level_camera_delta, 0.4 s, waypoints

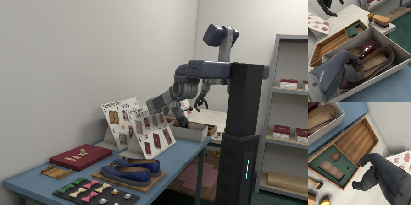R 428 379 2111, 44 89 6, -85 39 36, 58, tips 15 10 124, 24 84 126, 7 83 125, -10 41 66, -22 39 59. L 260 503 1825, 17 98 -14, -44 -6 -90, 10, tips 15 -35 125, 24 -59 126, 6 -61 126, -10 -43 57, -22 -42 52. Base. Camera 553, 1 16 99, 100 -6 0

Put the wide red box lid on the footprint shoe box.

R500500500500500500499t500500500i500501500m500500500r500500500l500500500 L498400514500464500497t500499500i499502499m500503499r501502506l500502506 B500500500
